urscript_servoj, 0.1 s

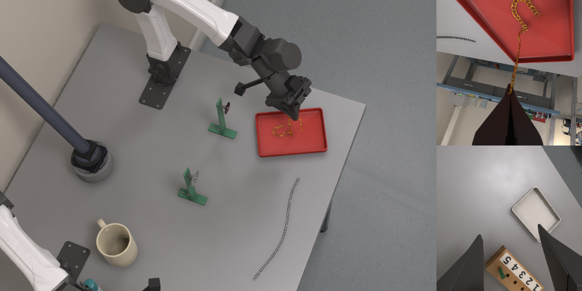R joints -23 -21 128 49 74 98, 346 -323 130, 46 11 -88, 80 -48 36, 75. L joints 3 -5 123 18 80 -3, 436 251 101, 67 -21 -71, 21 97 -9, 0. Camera 700 -514 1639, -24 37 -90, 92 39 -8
servoj([-0.3975, -0.3639, 2.2423, 0.8549, 1.2879, 1.7052]) # right
rq_move(0) # right
servoj([0.0562, -0.0841, 2.1418, 0.3192, 1.3933, -0.0512]) # left
rq_move(255) # left

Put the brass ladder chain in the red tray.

servoj([0.0443, -0.0066, 2.2212, 0.1726, 1.3855, -0.0601]) # left
